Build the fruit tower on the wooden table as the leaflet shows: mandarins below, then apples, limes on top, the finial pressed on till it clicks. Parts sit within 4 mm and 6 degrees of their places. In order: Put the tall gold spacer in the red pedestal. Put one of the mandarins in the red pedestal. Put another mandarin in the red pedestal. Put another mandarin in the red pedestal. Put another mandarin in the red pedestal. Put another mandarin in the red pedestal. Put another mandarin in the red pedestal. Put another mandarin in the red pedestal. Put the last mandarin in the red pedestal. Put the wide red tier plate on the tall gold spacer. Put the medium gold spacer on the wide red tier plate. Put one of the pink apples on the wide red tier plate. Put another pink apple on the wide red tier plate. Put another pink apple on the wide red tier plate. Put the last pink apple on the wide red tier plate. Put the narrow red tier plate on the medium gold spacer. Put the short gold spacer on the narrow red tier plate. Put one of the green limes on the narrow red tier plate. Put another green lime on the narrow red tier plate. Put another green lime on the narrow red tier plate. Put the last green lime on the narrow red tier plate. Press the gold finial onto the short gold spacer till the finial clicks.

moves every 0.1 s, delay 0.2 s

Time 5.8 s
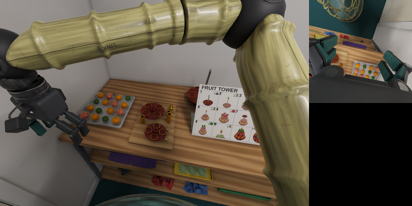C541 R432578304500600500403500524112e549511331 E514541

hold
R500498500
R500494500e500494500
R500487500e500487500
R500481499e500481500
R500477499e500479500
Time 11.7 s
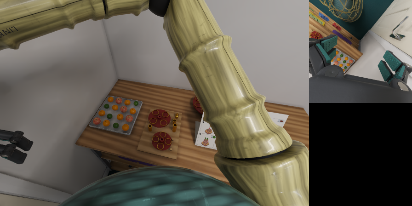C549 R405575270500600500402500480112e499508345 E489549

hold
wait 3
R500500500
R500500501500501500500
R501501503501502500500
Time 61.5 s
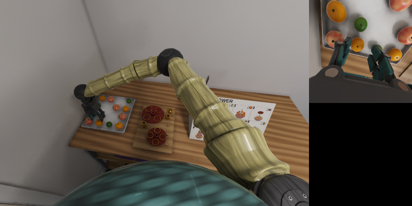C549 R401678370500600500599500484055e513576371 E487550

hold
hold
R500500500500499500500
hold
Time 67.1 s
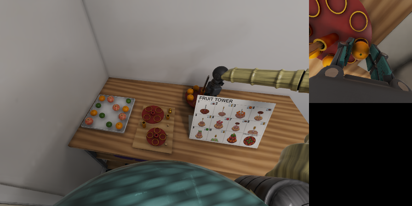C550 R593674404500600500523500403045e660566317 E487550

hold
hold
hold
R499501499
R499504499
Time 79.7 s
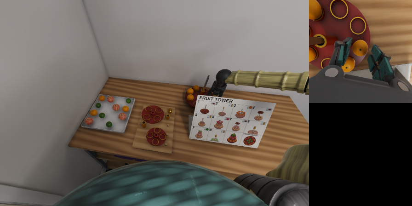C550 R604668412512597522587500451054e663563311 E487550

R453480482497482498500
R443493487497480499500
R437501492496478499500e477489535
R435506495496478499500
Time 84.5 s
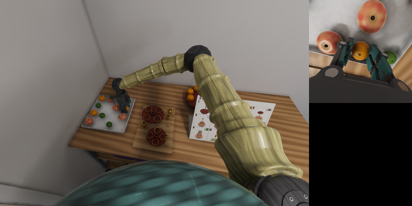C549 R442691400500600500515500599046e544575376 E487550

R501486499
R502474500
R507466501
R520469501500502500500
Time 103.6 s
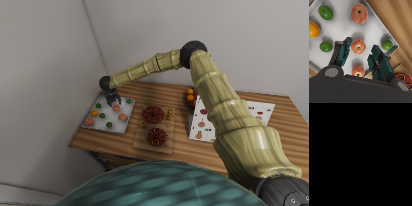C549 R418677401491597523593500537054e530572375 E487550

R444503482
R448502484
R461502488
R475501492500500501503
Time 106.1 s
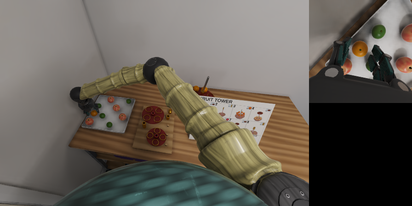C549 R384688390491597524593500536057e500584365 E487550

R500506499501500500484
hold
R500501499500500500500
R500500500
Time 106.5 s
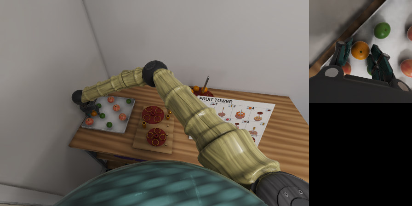C549 R385692390491597524593500536047e499586365 E487550

R500499500
R500494500
R500486500
R502474500
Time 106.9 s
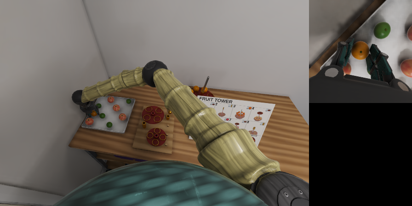C550 R385691390491597524593500536045e499586365 E487550

R506467502
R518470506
R532477510
R546485514499501500500
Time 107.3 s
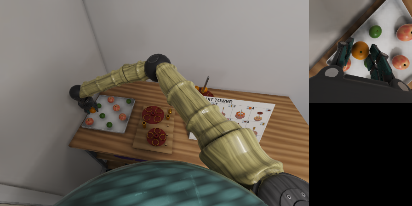C549 R388679391491596525593500536045e504577368 E487550

R556491517
R560494519
R560495519500501499500
R560495518500502499500
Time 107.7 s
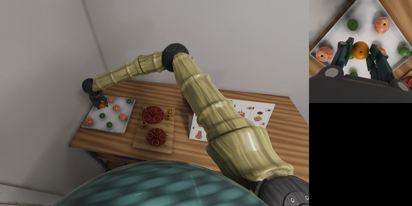C549 R410674398490596524593500536045e525570374 E487550

R560494518
R560494518499501500500e555494503
R561495519
R561495519
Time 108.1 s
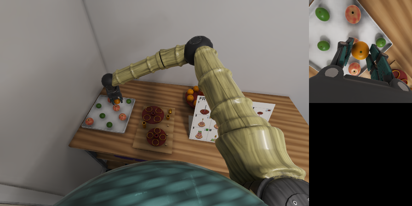C549 R436672406491597525594500534045e549566376 E487550

R560495519500501499500
R560494518
R560494518500502499500
R559494518e552497488
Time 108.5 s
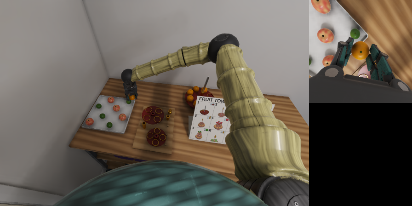C549 R462670414491597525594500533045e572562374 E487550

R559495518499501500500e551498486
R560495518499501500500e547496485
R559493518e544496484
R559494517500501499500e544498482
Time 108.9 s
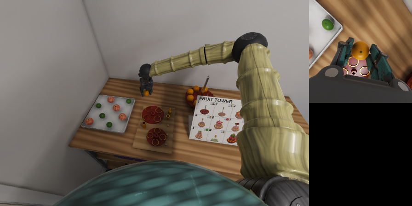C550 R487667422492597524595500531045e593560368 E487550

R559494517
R559494518500501500500
R559494519500502500500
R559494518
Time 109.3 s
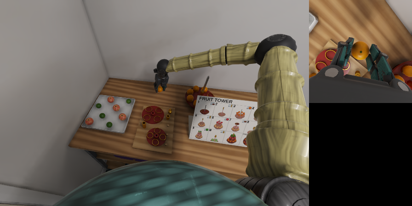C550 R513664430492597524595500530045e612559360 E487550

R559494518
R559494517500501499500e533504478
R558493518
R559494518500501500500
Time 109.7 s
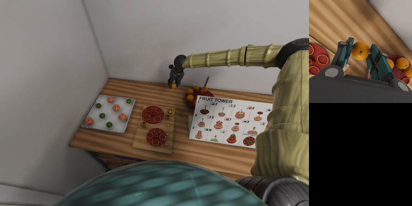C549 R539662438493597525596500528045e627559351 E487550

R559494518500501500500
R558494517
R558493516501501499500
R560494514501502499500
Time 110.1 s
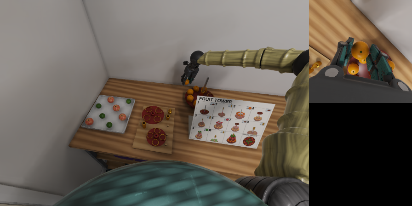C550 R564660446493597524596501527045e637561343 E487550

R559496509
R559498500500501500500e523508477
R557499489500501500500
R550502475
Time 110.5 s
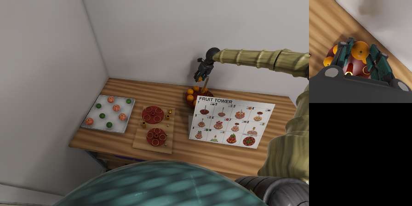C550 R590658450493597525597500526045e646562334 E487550

R540506465500501499500
R525516461
R512523463500501500500
R503529474
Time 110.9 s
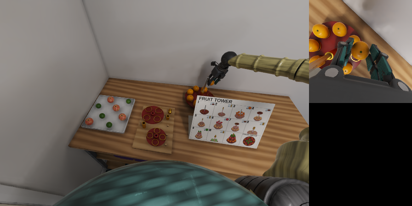C549 R608662437494597525597500524045e658565319 E487550

R500530485
R498522494
R498514498
R499506499
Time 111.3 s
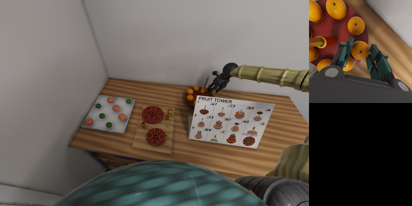C550 R608674429494597525597500524045e659568315 E487550

hold
hold
hold
hold
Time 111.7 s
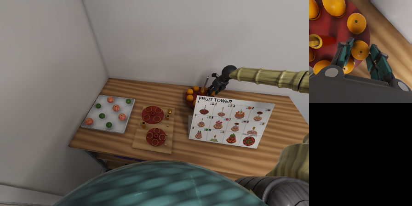C550 R609676429494597525597500524045e659568316 E487550

hold
R500502500
R499505501
R498507501
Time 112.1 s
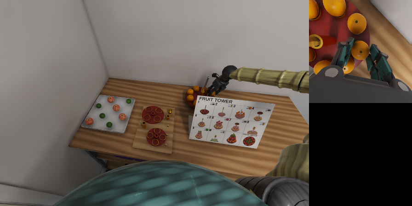C549 R609676429494597525597500524045e660569317 E487550

R498508501
R498506500
R499503500500500500510
R499501500500500500509
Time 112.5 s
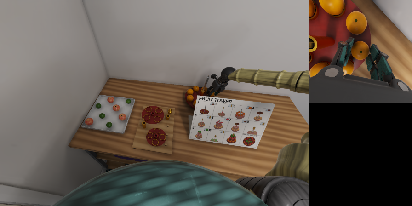C550 R609680430494597525597500524045e659569318 E487550

hold
hold
R500498499
R500492499
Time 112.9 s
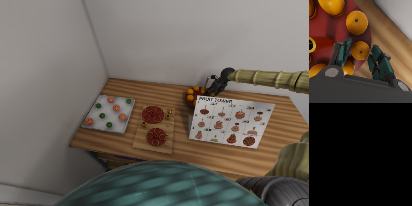C550 R609680430494597525597500524054e659569319 E487550

R499484500
R499471500
R499459499500501500500e508494487
R499448499501502500500e510493483
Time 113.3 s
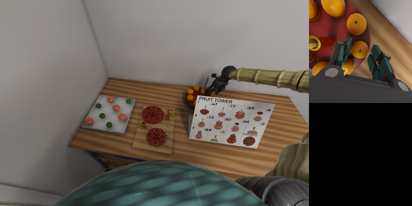C550 R609673430494597525597500524054e660568316 E487550

R499442500502503500500e510494483
R499437501503503500500
R498436500503503500500
R498435500503504500500
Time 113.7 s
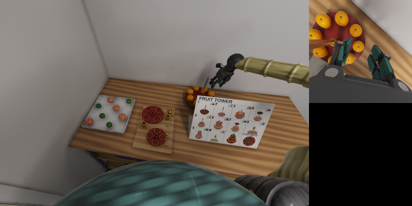C549 R609650430494596529598500520054e664565309 E487550

R496438499503504500500
R487447497503504500500
R474461492502504500500
R458477487503504499500
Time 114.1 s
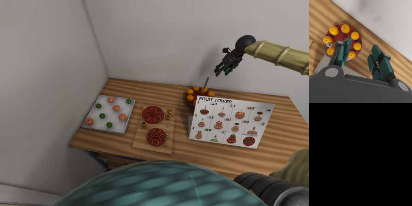C549 R607624429496594534599499515054e667562304 E487550

R446490484503503499500
R440497481503503500500
R438499480503504501500
R437499479503504501500e486492522
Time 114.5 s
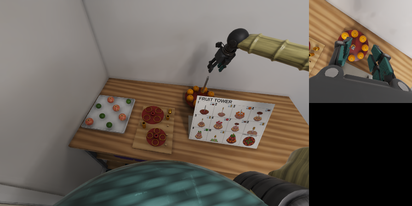C550 R586618423498592538600498509054e664558308 E487550

R438500479503503500500e483492526
R439502480503503500500
R440504481503503500500
R443513481503503501500
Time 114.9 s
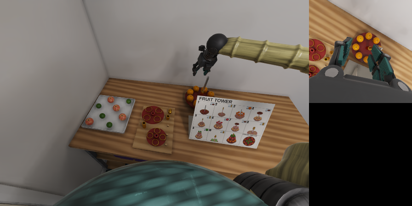C549 R560618414501590543600498503054e657554319 E487550

R448523483503503501500
R454535485503504500500
R458544486503504500497e467508536
R459548486503503501500e466514535
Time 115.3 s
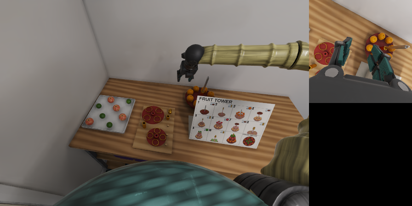C549 R537628406503588547600498498054e644550334 E487550

R459548486503503501500e465517535
R459546486504503500500
R459548485504503500500
R459547486504503501500
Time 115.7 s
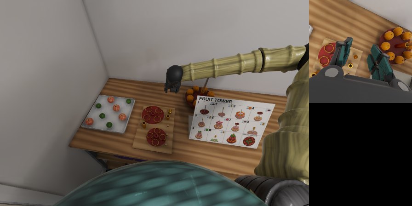C549 R520648401506586551600498492051e627557350 E487550

R459548486503503501497
R461546486503503500500
R465542488503503500500
R473532490503502500500
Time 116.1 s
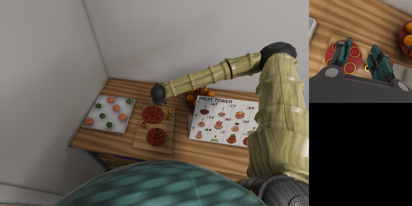C550 R503669395508583555599499487048e606568364 E487550

R482520493e479520508
R492509497
hold
R500500500500500501500
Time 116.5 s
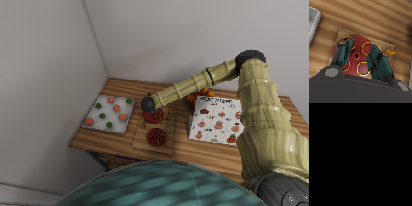C549 R494679392509582557599499485048e596577368 E487550

hold
hold
R500503500
R499508499
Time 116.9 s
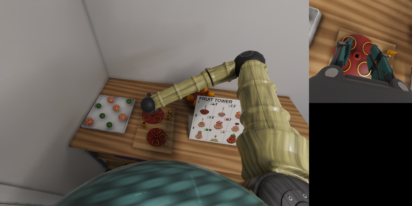C549 R494679392509582557599500485048e596577368 E487550

R499514499
R499518499
R499519500
R500516500
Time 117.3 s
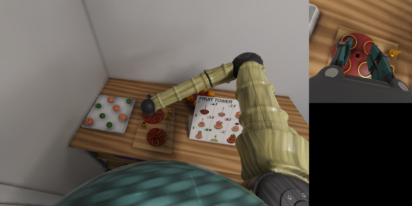C549 R494684392509582557599500485048e595580368 E487550

R500510500
R500505499500500500460
R500502499500500500460
R500501500500500500460
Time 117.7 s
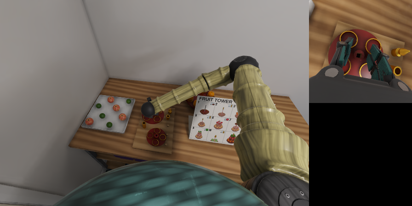C549 R494690392509582557599500485046e593583369 E487550

R500500500500500500472
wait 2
R499499500
R499495500
R500489500
